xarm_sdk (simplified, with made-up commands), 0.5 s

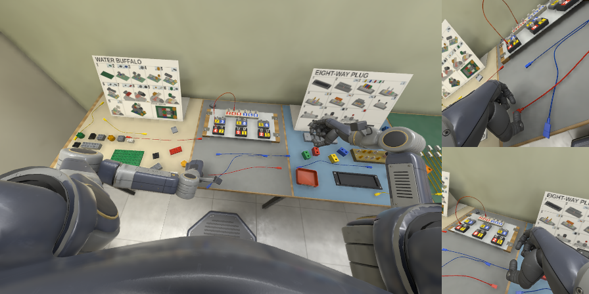R 457 -311 228, 0 50 -87, 100 0 0, 12, tips 17 28 107, 18 66 108, 6 43 74, -10 40 66, -21 39 59. L 342 127 18, 0 0 -100, -99 -11 0, 8, tips 18 -31 106, 18 -63 108, 7 -44 75, -10 -40 66, -22 -39 59. Base. Camera 99 5 731, 49 5 -87, 9 -100 0
right.set_servo_cartesian([457.0, -311.3, 228.1, 179.7, -29.9, 90.1])
right.set_gripper_position(109)
right.move_thumb(17.3, 27.5, 106.8)
right.move_index(17.7, 66.4, 107.9)
right.move_middle(6.2, 43.4, 74.3)
right.move_ring(-9.9, 40.1, 66.0)
right.move_little(-21.4, 39.3, 59.2)
left.set_servo_cartesian([342.3, 127.4, 17.9, 180.0, 0.1, -83.6])
left.set_gripper_position(68)
left.move_thumb(17.6, -30.7, 106.3)
left.move_index(17.7, -63.3, 108.0)
left.move_middle(6.5, -43.5, 74.7)
left.move_ring(-9.8, -40.1, 66.0)
left.move_little(-21.7, -39.1, 59.3)
base.move(0.0, 0.0, 0.0)

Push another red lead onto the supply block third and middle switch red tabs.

right.set_servo_cartesian([456.9, -311.1, 228.2, 179.7, -29.9, 90.1])
right.move_index(17.7, 66.5, 108.0)
right.move_middle(6.2, 43.4, 74.4)
right.move_ring(-9.9, 40.1, 66.1)
right.move_little(-21.2, 39.3, 59.3)
left.set_servo_cartesian([343.2, 122.3, -4.3, 180.1, 0.0, -83.6])
left.set_gripper_position(70)
left.move_thumb(17.7, -30.4, 106.9)
left.move_index(17.6, -63.4, 108.1)
left.move_middle(6.5, -43.5, 74.8)
left.move_ring(-9.8, -40.1, 66.5)
left.move_little(-21.5, -39.1, 59.4)
base.move(0.1, 0.0, 0.0)
